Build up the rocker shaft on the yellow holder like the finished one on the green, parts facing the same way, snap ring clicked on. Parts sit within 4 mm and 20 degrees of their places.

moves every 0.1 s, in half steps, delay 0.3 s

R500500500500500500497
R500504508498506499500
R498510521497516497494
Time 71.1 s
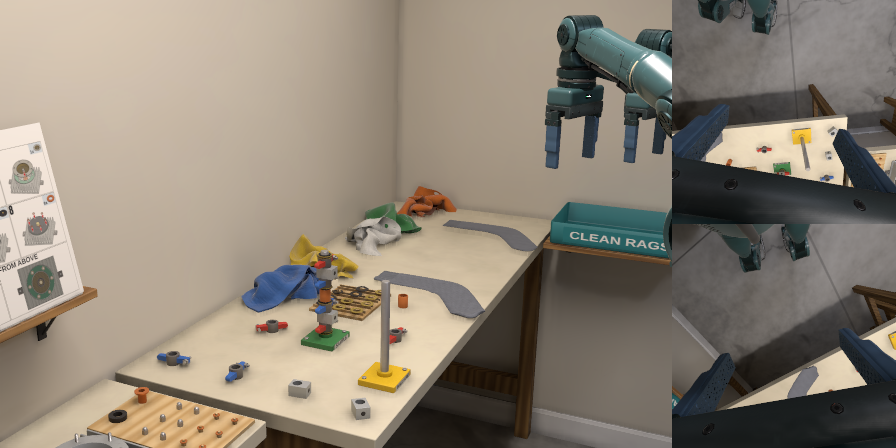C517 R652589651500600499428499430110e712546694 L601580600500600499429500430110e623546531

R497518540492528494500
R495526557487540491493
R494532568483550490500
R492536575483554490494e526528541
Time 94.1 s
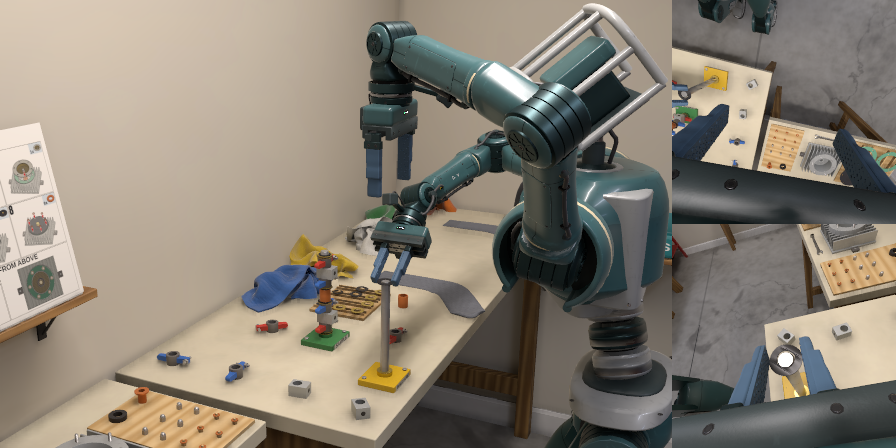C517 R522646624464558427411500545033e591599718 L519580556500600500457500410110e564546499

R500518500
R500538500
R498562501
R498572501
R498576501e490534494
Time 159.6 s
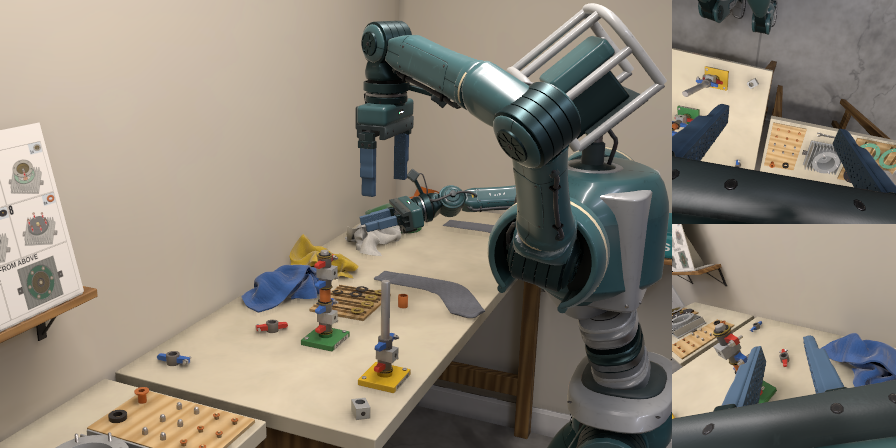C517 R513646707406524477475496597041e639629721 L517580557500600500455500411110e561546499

R496576499502506479500e484536486
R497568503503508481500e484532486
R500562506501510483500e488528487
R500556506502510485500e490526486
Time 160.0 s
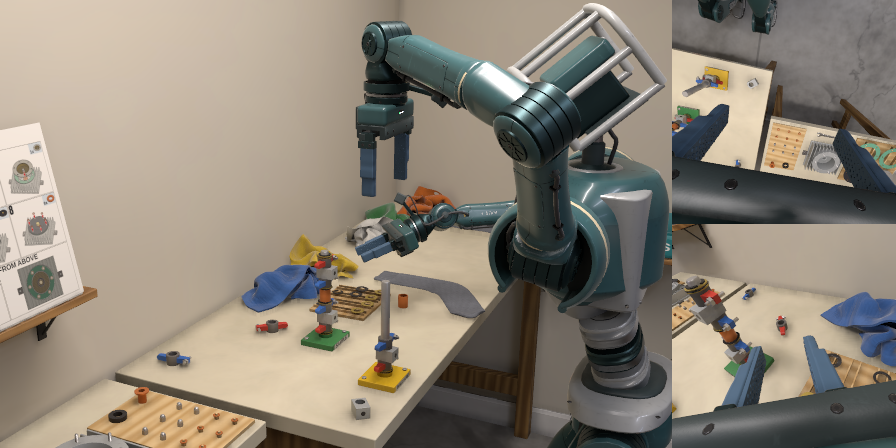C517 R511663705411540479476499597041e635637719 L517580557500600500455500411110e561546499

R500550508503510487500e490524488
R502544508503508487500e490520488
R502536506501508489500
R502526506502508493500
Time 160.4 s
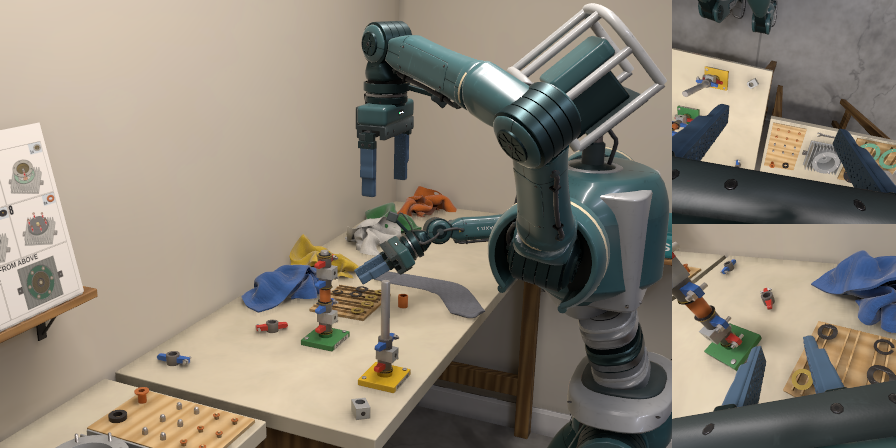C517 R511676706415550485483500598041e632643716 L517580557500600500455500411110e561546499

R503522503501506496500
R501512502501502496500
R501506502
R500500500500500500500
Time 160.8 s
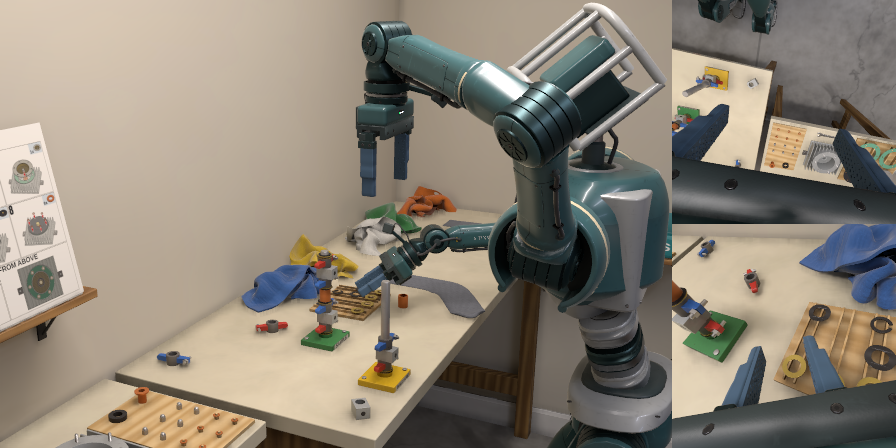C517 R512683707418556491488500599041e631646714 L517580557500600500455500411110e561546499

hold
hold
hold
hold
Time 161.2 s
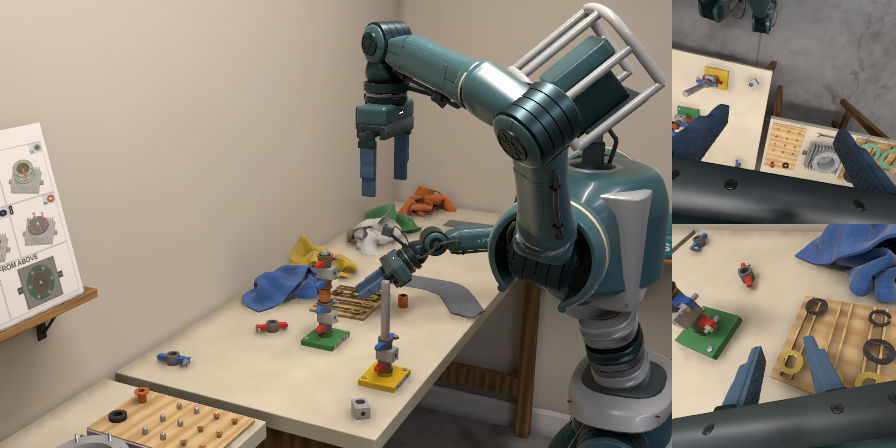C517 R512685708419557491489500599041e631646714 L517580557500600500455500411110e561546499

R496512501
R490526501
R485538500
R485542500
R492536500
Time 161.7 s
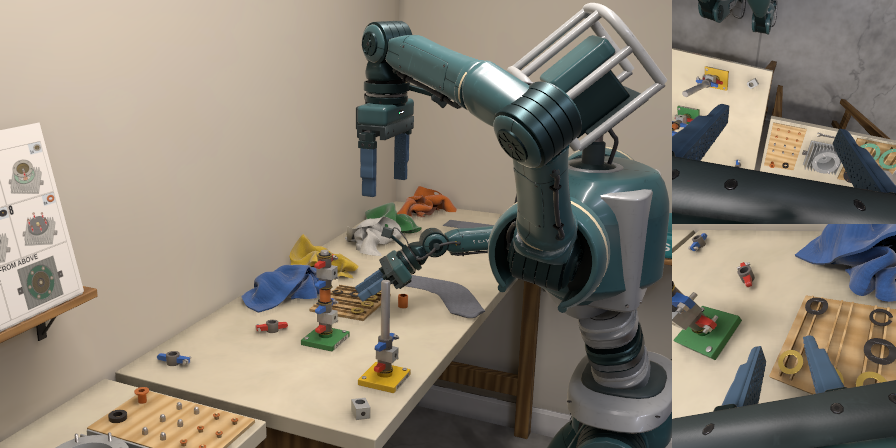C517 R511687708419557491489500599041e630647713 L517580557500600500455500411110e561546499

R496526499
R500514500
hold
hold
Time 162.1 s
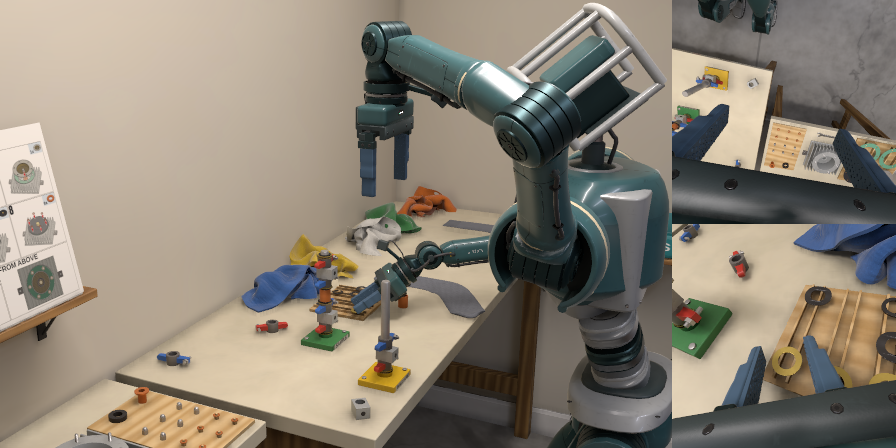C517 R509694708419557491489500599041e627650711 L517580557500600500455500411110e561546499

R500500500500500500487
hold
hold
hold
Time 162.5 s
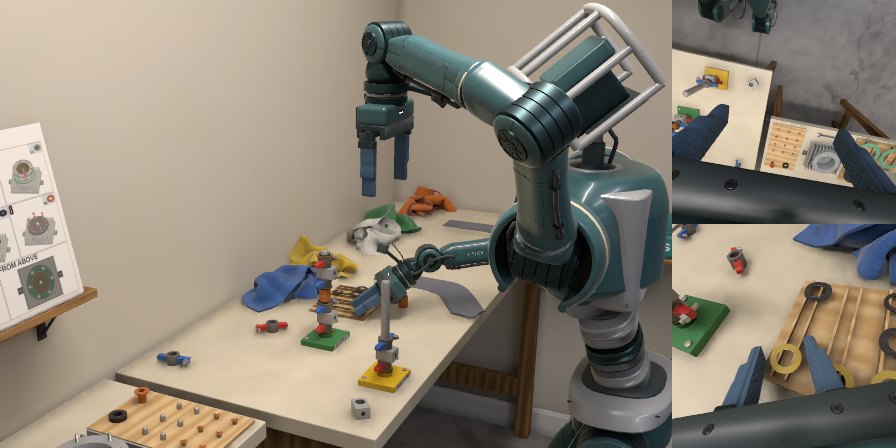C517 R509695708418557491489500599038e627650711 L517580557500600500455500411110e561546499

R500496500
R500484500
R501470502
R500466500
R500472500
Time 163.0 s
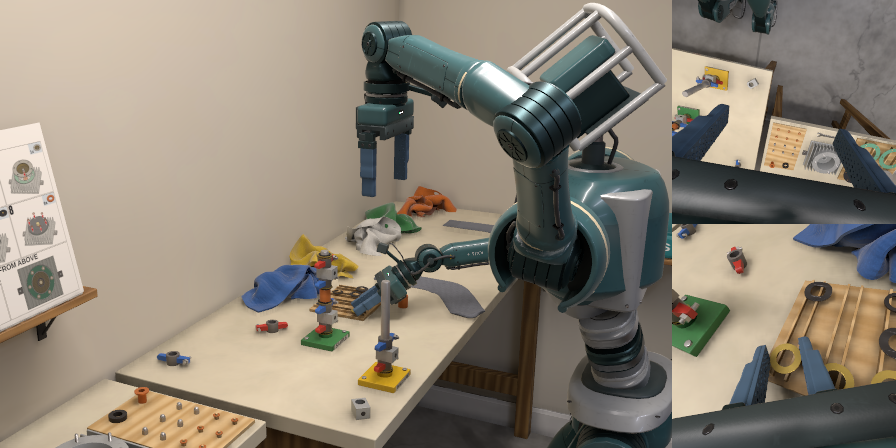C517 R509695707419557491489500599031e627650711 L517580557500600500455500411110e561546499

R500482500
hold
hold
hold
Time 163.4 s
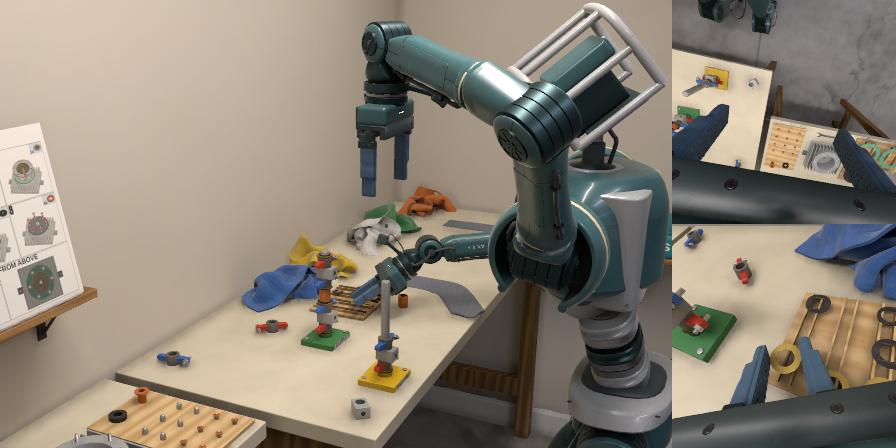C517 R509688708419557491489500599031e628648712 L517580557500600500455500411110e561546499

hold
hold
R499502498
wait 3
R503486487500494500500
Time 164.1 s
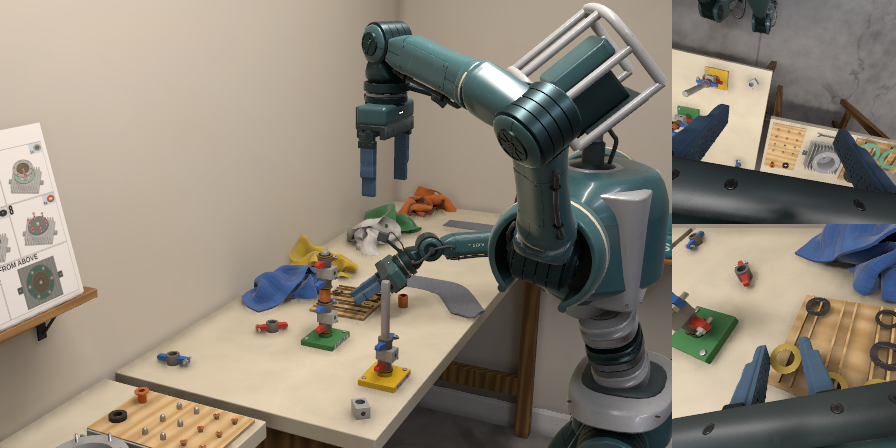C517 R509688707419557491489500599031e628648712 L517580557500600500455500411110e561546499

R504472470500486500500
R509452452500476500500
R513438436500468500500
R514428423500462500500
R516422417500460500500
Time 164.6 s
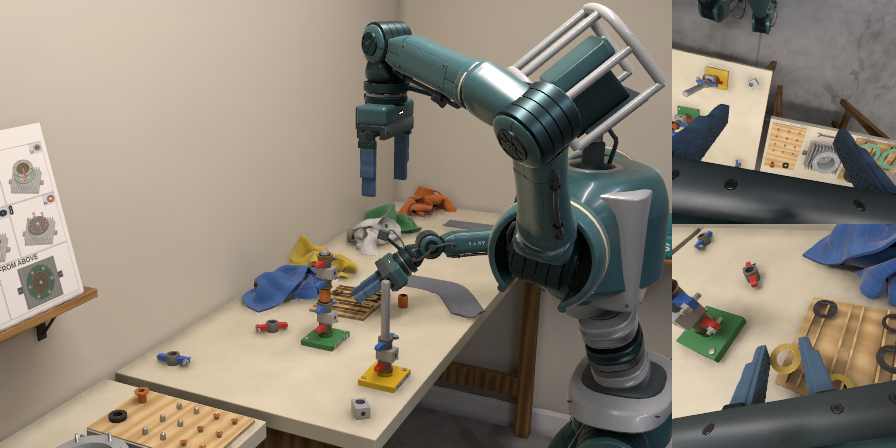C517 R510684703419557486482500598031e628645714 L517580557500600500455500411110e561546499

R517422414500458500500
R518424416500458500500
R517428412500458500500
R517432406500460500500
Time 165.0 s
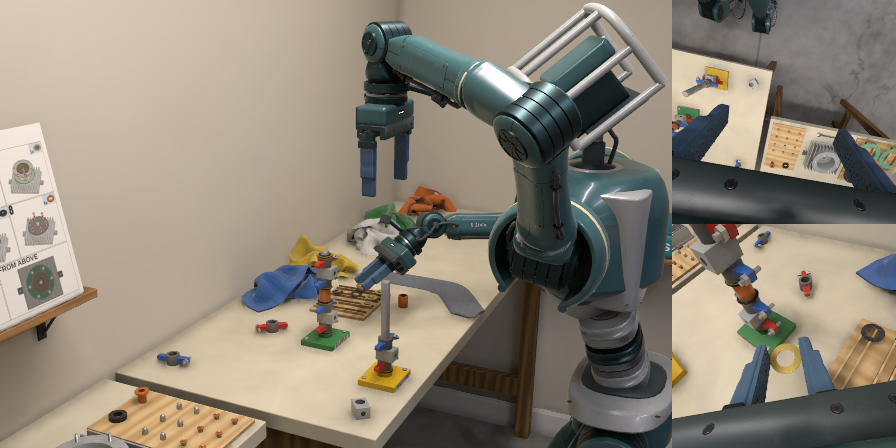C517 R513669687426557465457500590031e627640717 L517580557500600500455500411110e561546499

R520440401500462500500
R521448398500464500500
R523456396500466500500
R520464395500468500500
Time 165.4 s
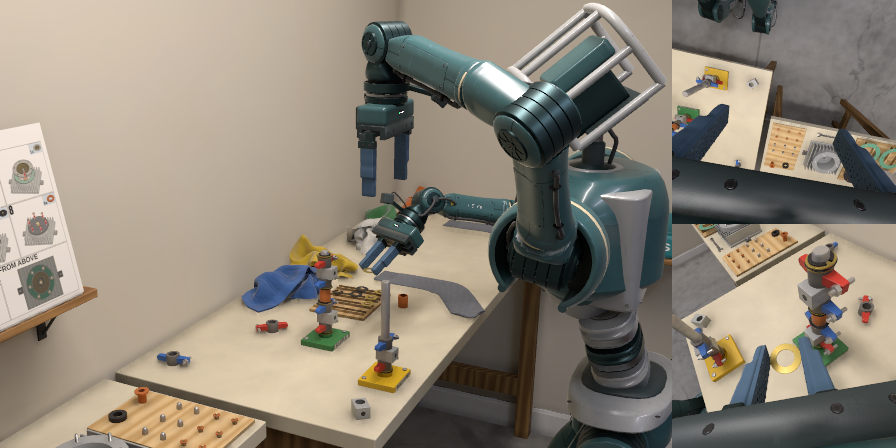C517 R517654668440558445432500574031e619638717 L517580557500600500455500411110e561546499

R520472401500470500500
R519478412500474500500
R513484436498482501500
R508492460498490499500
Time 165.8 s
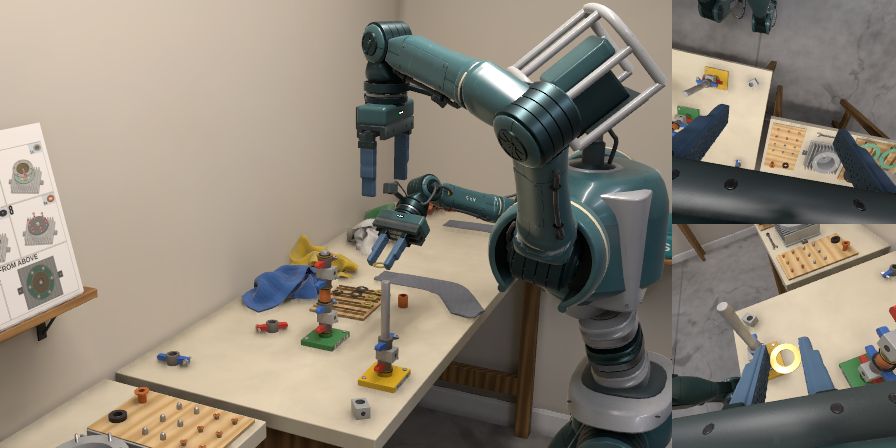C517 R521645646455558432417500555031e608638714 L517580557500600500455500411110e561546499

R503496482500496500500
R500498494
R500500500500500500500
hold
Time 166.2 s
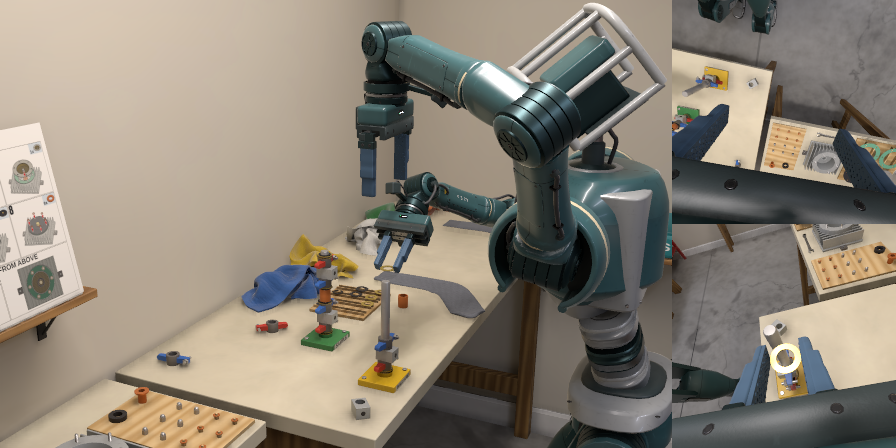C517 R524642634463557427411500545031e602638712 L517580557500600500455500411110e561546499

R500500500
R497500488
R495500474
R494502462
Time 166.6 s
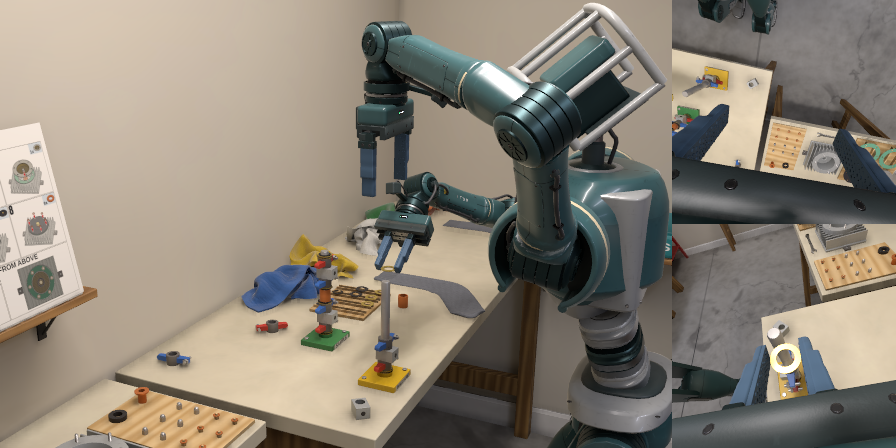C517 R524642634463557427411500545031e602638712 L517580557500600500455500411110e561546499

R492502458
R493502467
R495502476
R497508488
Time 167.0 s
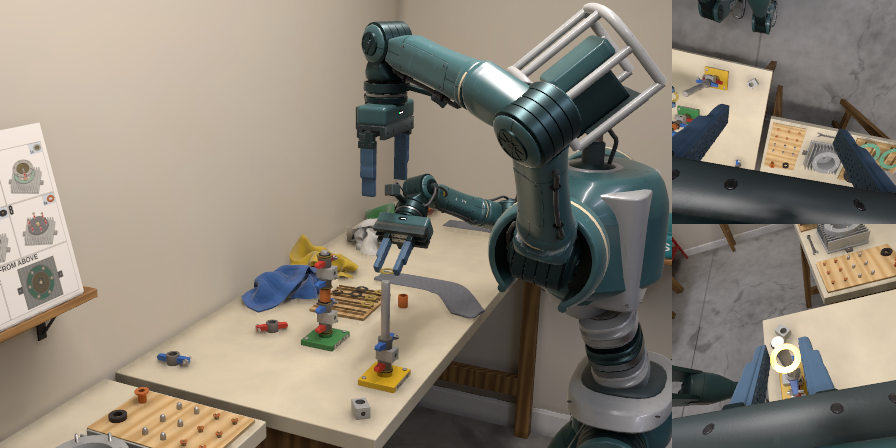C517 R523643628463557427411500545031e598639709 L517580557500600500455500411110e561546499

R499514496
R500516500
R500514500
R500508500
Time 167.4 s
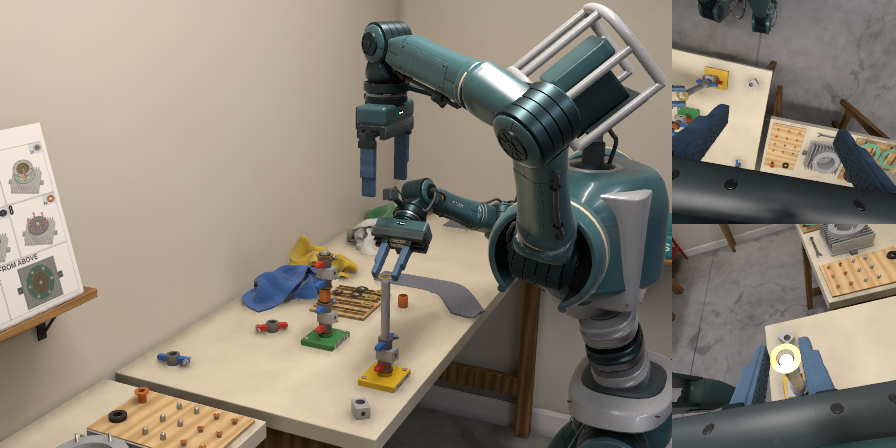C517 R522644624463557427411500545031e596640708 L517580557500600500455500411110e561546499

hold
hold
R500518500
R500536500
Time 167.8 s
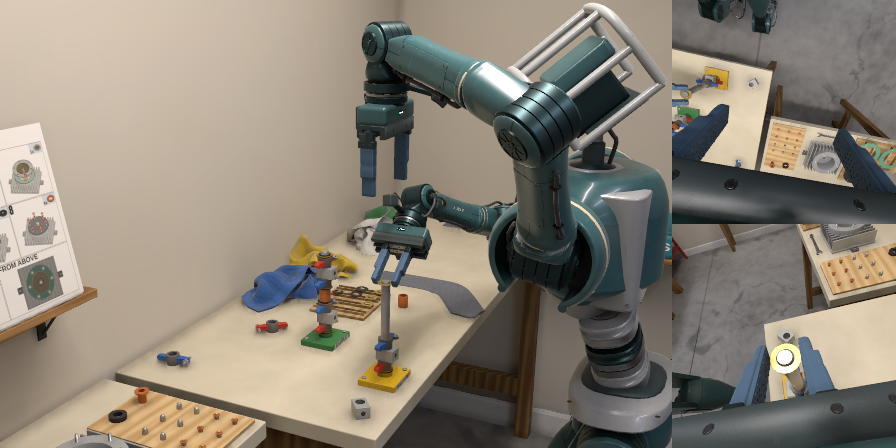C517 R522646624463557427411500545031e597641707 L517580557500600500455500411110e561546499

R500554500
R498564501
R498572501
R498572501
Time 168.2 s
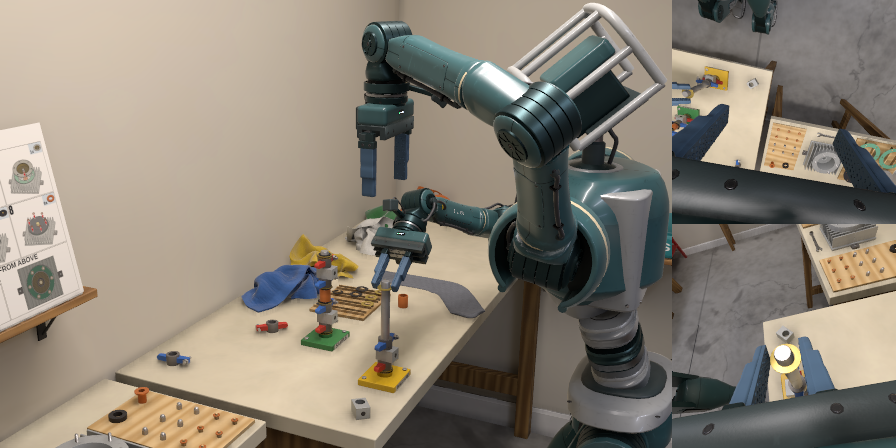C517 R522651624463557427411500545031e599644707 L517580557500600500455500411110e561546499

R499566502
R499556502
R499542502
R498528501500500500511
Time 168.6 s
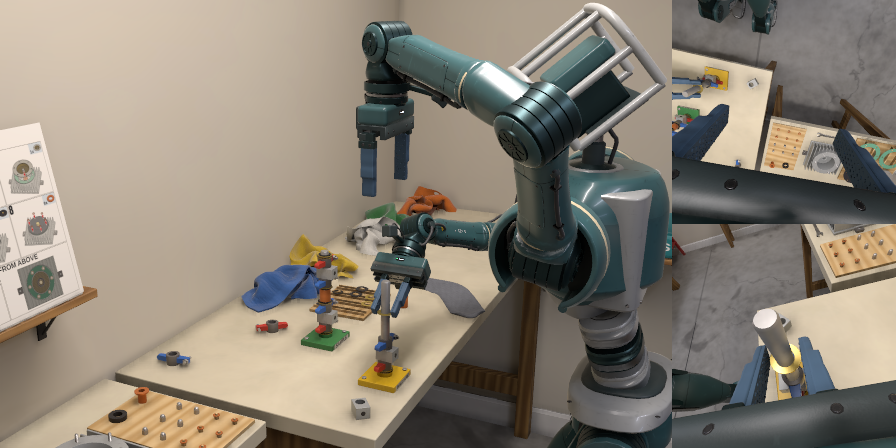C517 R522665624463557427410500545032e603650705 L517580557500600500455500411110e561546499

R498514501
hold
hold
hold
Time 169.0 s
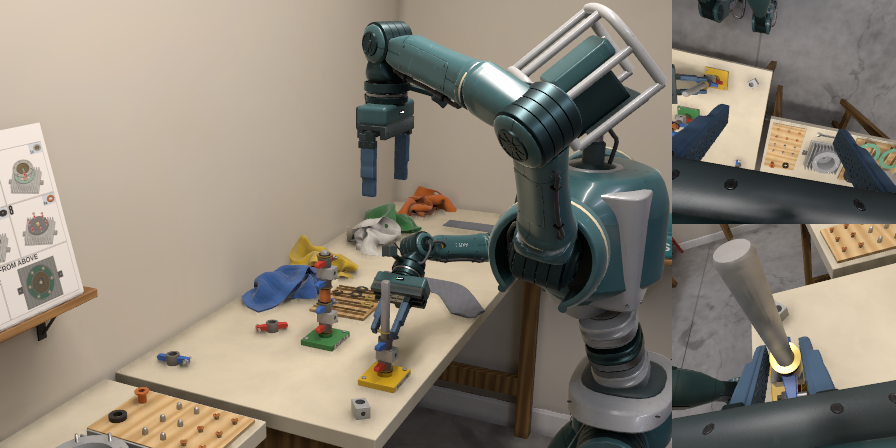C517 R522674624463557427411500545040e604652704 L517580557500600500455500411110e561546499

hold
R508488514
R514474534500502500500
R515466560500508500500
R508466581500516500500
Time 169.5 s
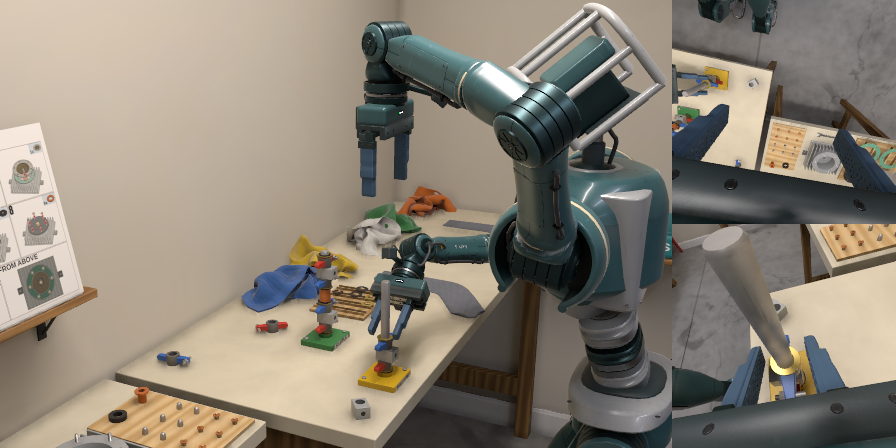C517 R522674624463557427410500545043e605651704 L517580557500600500455500411110e561546499

R486480599500530500500
R464498608500542500500
R450510612500550500500
R447510615500552500500
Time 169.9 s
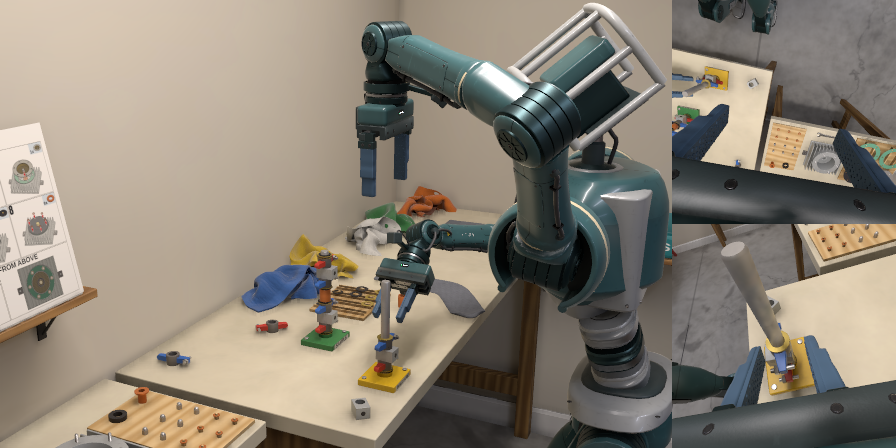C517 R524667638457557430415500552043e614646711 L517580557500600500455500411110e561546499

R449510614500552500500
R449510616500552500500
R451510615500552500500
R451510614500552500500
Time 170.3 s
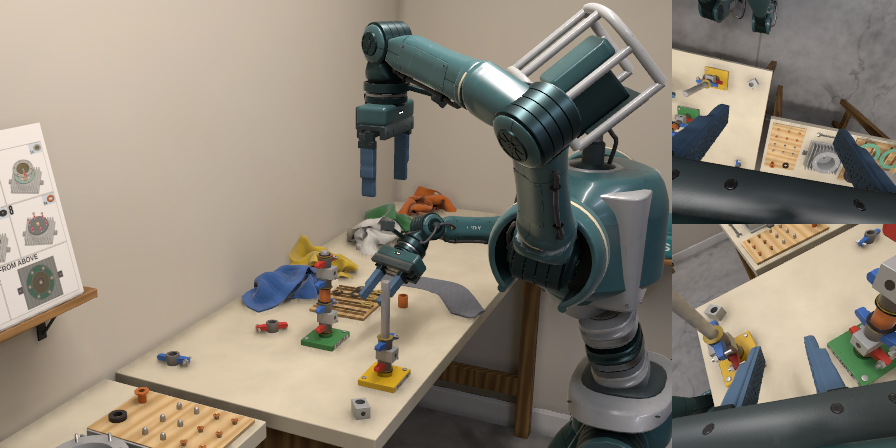C517 R514668662436557450438500579043e620644714 L517580557500600500455500411110e561546499

R450518612500550500500
R452524611500548500500
R454538609500546500500
R456548604500542500500
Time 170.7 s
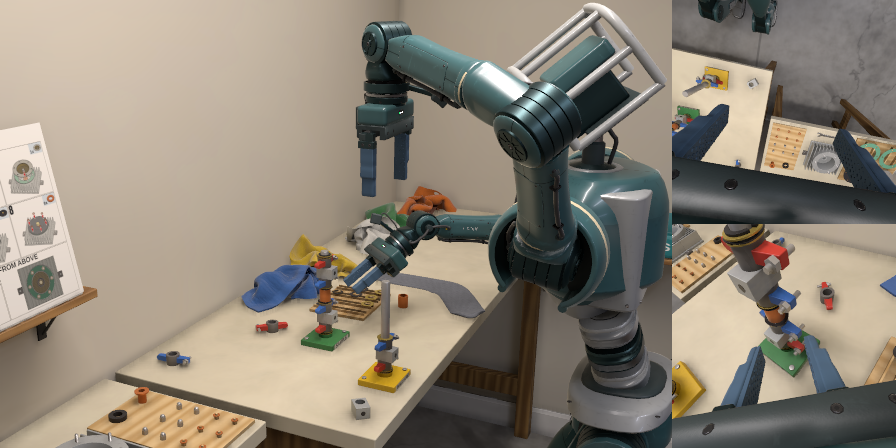C517 R503671686422558477471500596043e619646713 L517580557500600500455500411110e561546499

R461556592500534500500
R465554576500528500500
R474546555502520499500
R484532533502512499500
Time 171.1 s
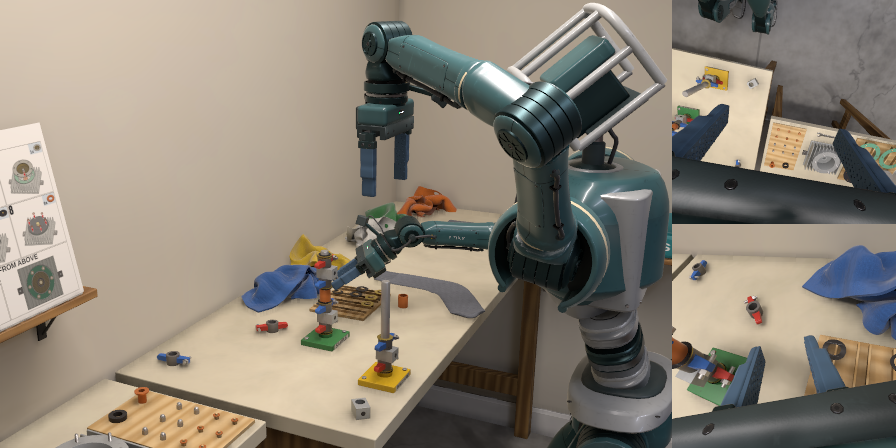C517 R494679708418558501502501600043e613650708 L517580557500600500455500411110e561546499

R492516517
R497504505500502500500
R499500498
hold
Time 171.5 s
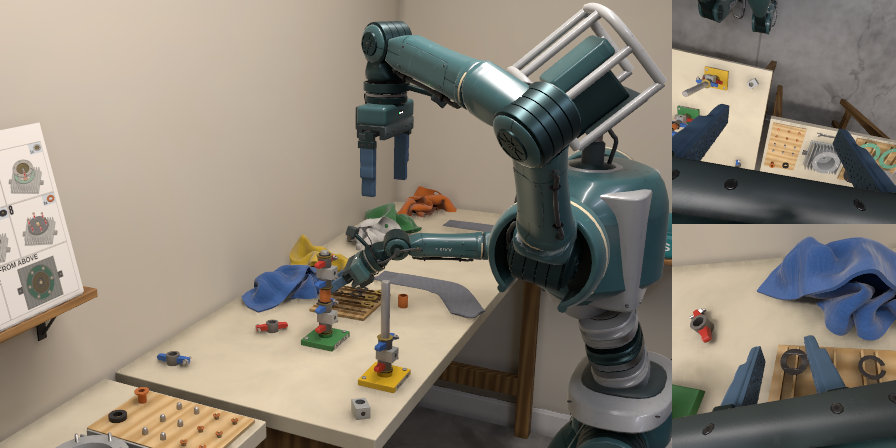C517 R489687719419558512515500599043e608652705 L517580557500600500455500411110e561546499

R499502498
R498510499
R494520500
R494528500
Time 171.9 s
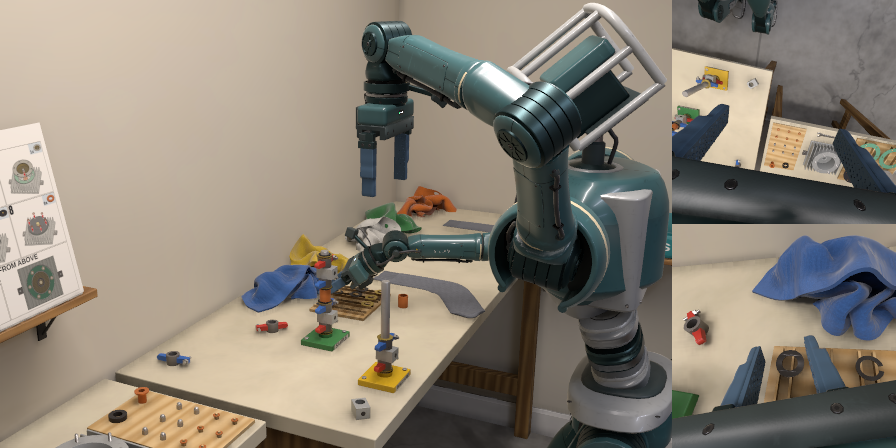C517 R489688719419558512515500599043e608652705 L517580557500600500455500411110e561546499

R494530502
R498528499
R498518501
R501510502
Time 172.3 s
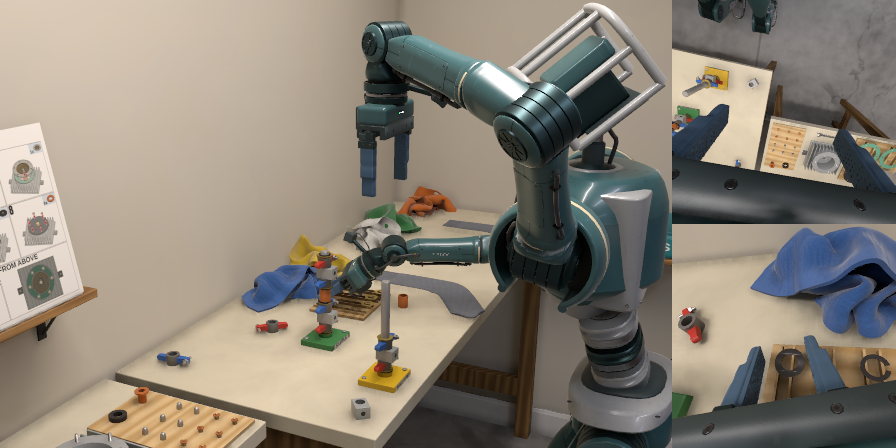C517 R488692719419558512515500599043e606653703 L517580557500600500455500411110e561546499

R500502500
hold
R500500500500500500487
hold
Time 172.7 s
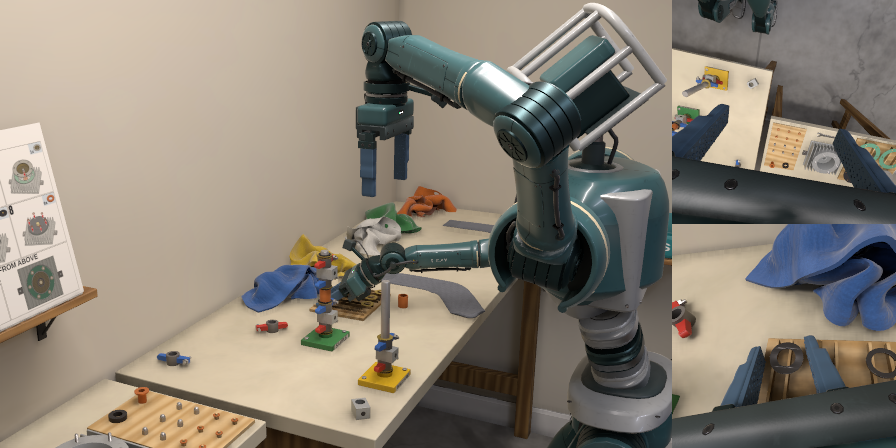C517 R488695719419558512515500599043e606654703 L517580557500600500455500411110e561546499

hold
hold
R500496500
R500484500
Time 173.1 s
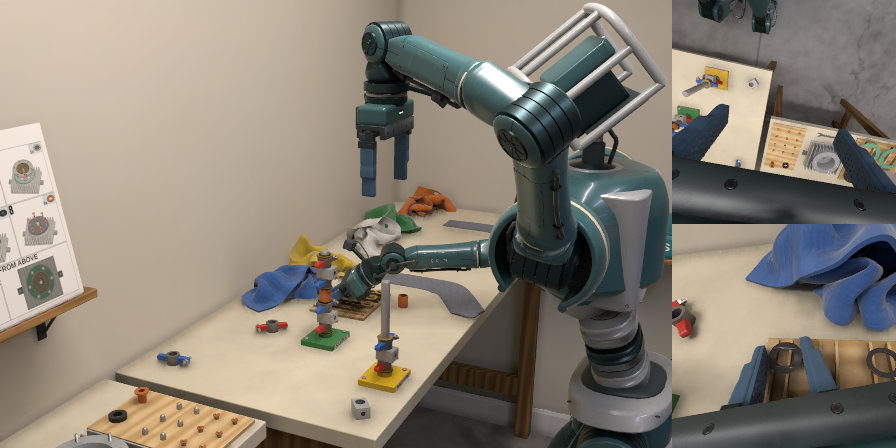C517 R488695719419558512515500599033e606654702 L517580557500600500455500411110e561546499

R500470500
R500466500
R500472500
R500484500
R500494500
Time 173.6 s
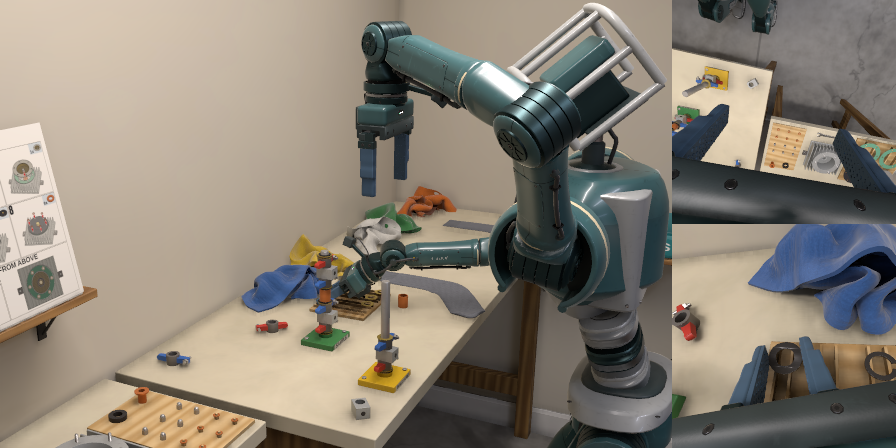C517 R488691719419558512515500599033e606653704 L517580557500600500455500411110e561546499

hold
hold
R503480495500496500500e504486515
R505456488500488500500
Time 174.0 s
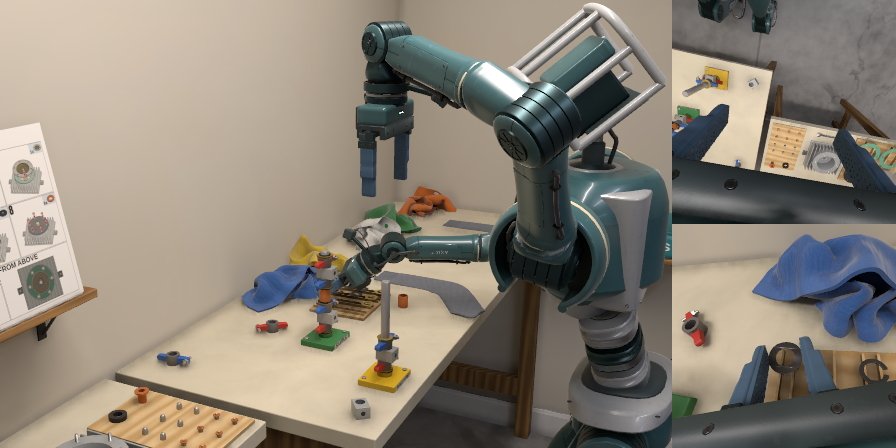C517 R488688719419558512515500599033e606652704 L517580557500600500455500411110e561546499

R507426479500480500500
R511406472500474500500
R512388468500470500500
R515386465500468500500
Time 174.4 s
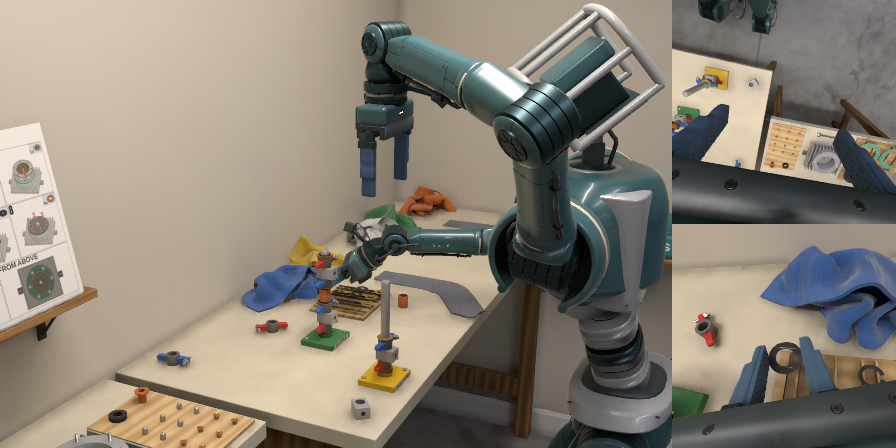C517 R489680717418558506508500600033e608648709 L517580557500600500455500411110e561546499

R519386455500466500500
R524394444500464500500
R531412427500464500500
R539434410498466501500
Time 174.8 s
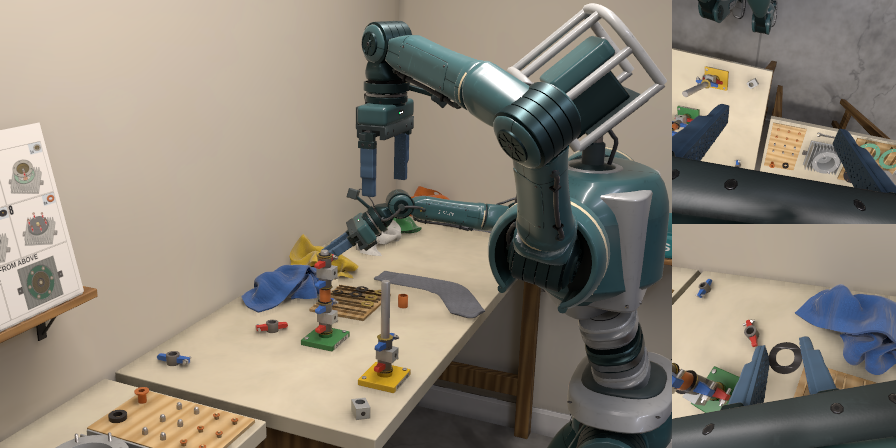C517 R492656709419558488485500599033e610638715 L517580557500600500455500411110e561546499

R544460396498468501500
R546482389500470500500
R549498386500472500500
R549502386500474500500
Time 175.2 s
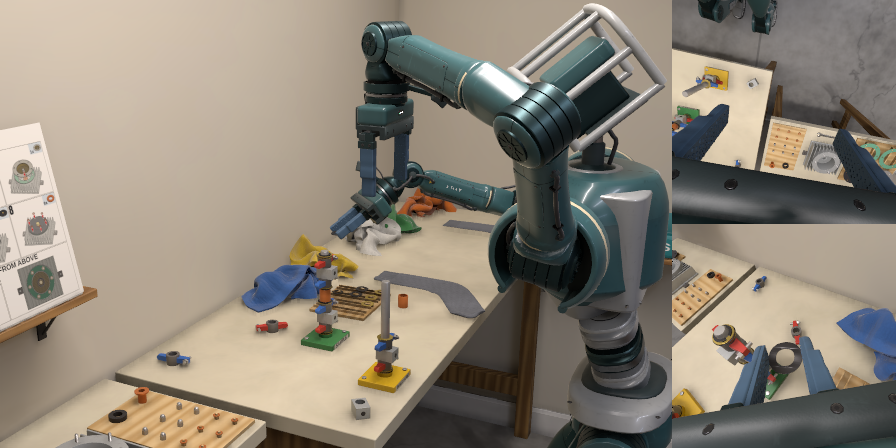C517 R500642691424557469462500592033e611634718 L517580557500600500455500411110e561546499

R549504386500476500500
R547502387500476500500
R549502386500476500500
R548504389499476498500
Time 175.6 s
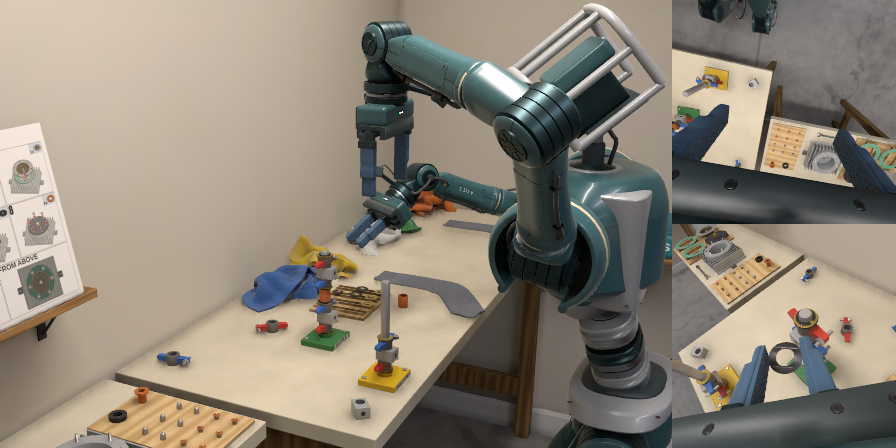C517 R510641667431557455445499583033e613636717 L517580557500600500455500411110e561546499

R545504394499476498500
R540502406500478500500
R531500431500484500500
R521500455500490500500
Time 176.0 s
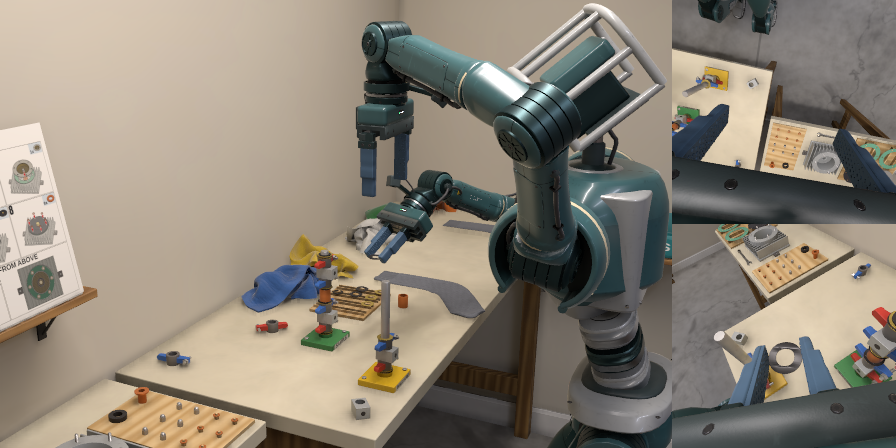C517 R520642644441558444431500573033e609638715 L517580557500600500455500411110e561546499

R509500479
R502500493498498501500
hold
hold
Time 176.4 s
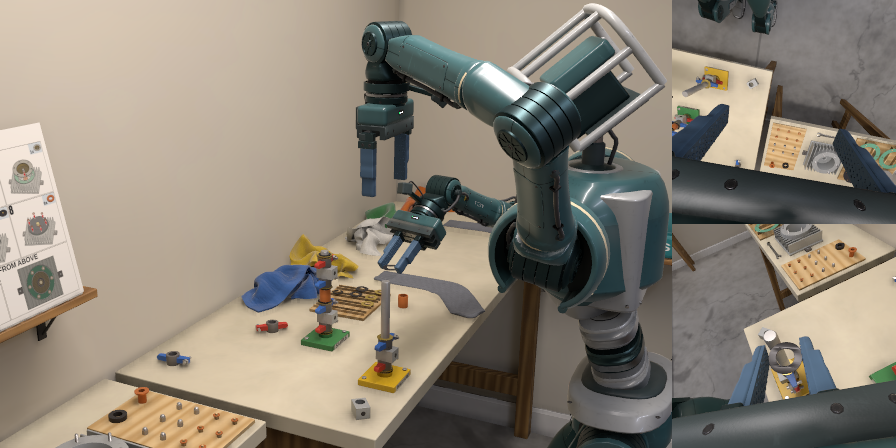C517 R525642633445558439426500567033e606640713 L517580557500600500455500411110e561546499

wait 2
R495502489
R489502476
R486502466
R486502464
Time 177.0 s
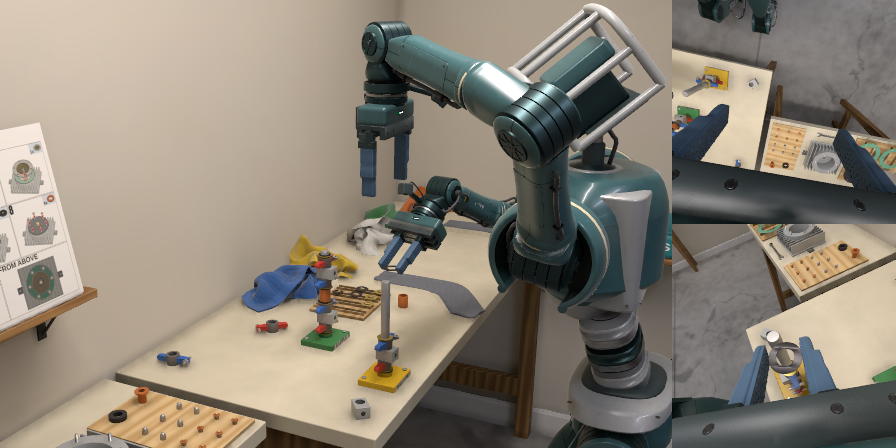C517 R525642633445557439425500566033e605641712 L517580557500600500455500411110e561546499

R487502468
R492504477
R495510489
R499516496
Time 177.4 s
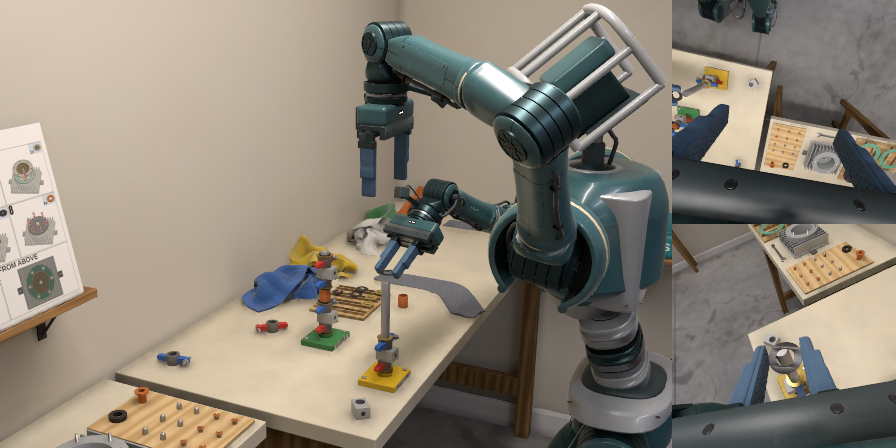C517 R522643626446557439425500566033e599642708 L517580557500600500455500411110e561546499

R500518500
R501516502
hold
R500504500
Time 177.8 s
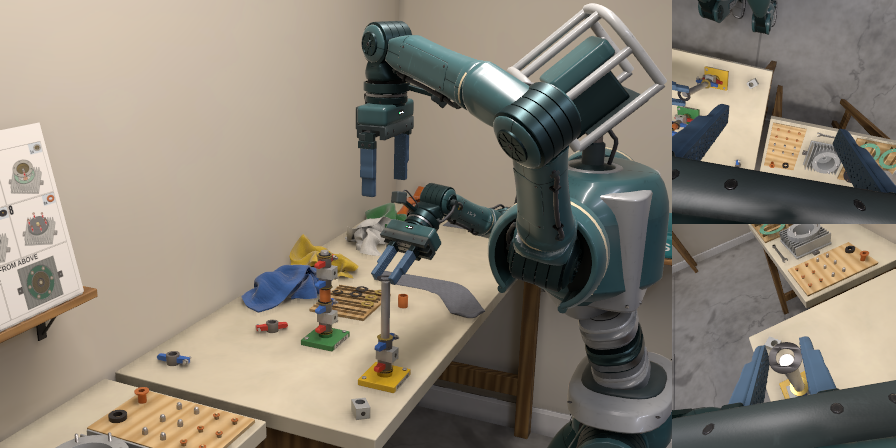C517 R521645624446557439425500566033e598644707 L517580557500600500455500411110e561546499

hold
hold
R498516501
R498534499
R498554499
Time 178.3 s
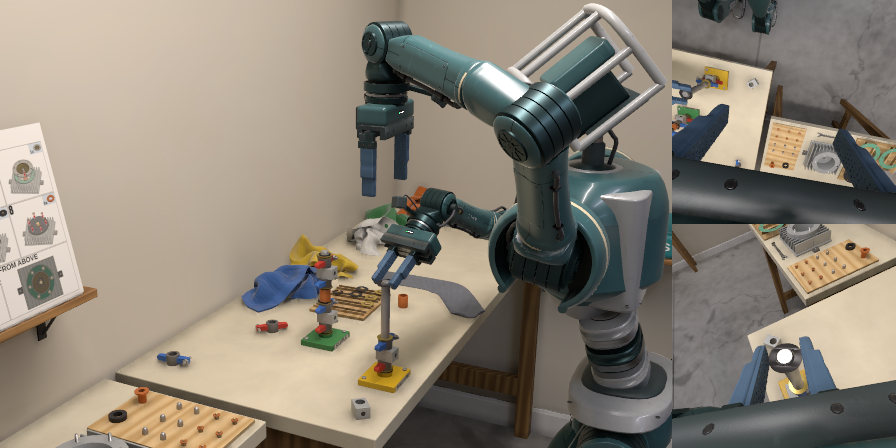C517 R522646624446557439425500566033e599644707 L517580557500600500455500411110e561546499

R498564501
R500572500
R501570502
R501562502
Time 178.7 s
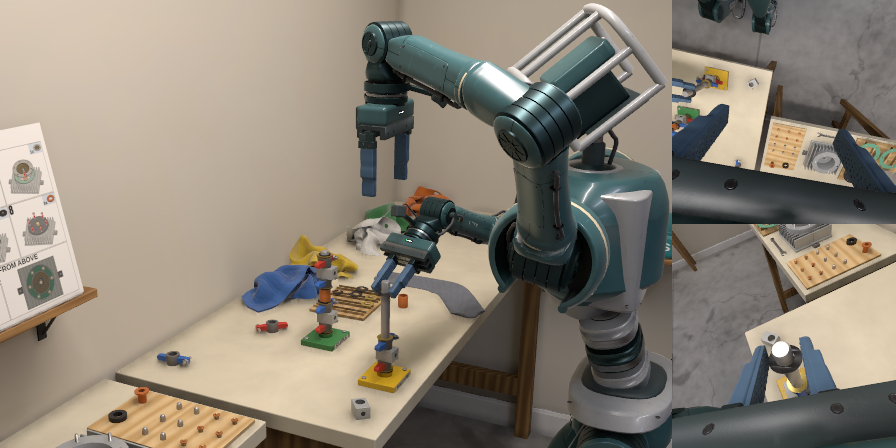C517 R521655624446557438425500566033e603648706 L517580557500600500455500411110e561546499

R499552502
R499538502
R501528502502500499512
R501514502
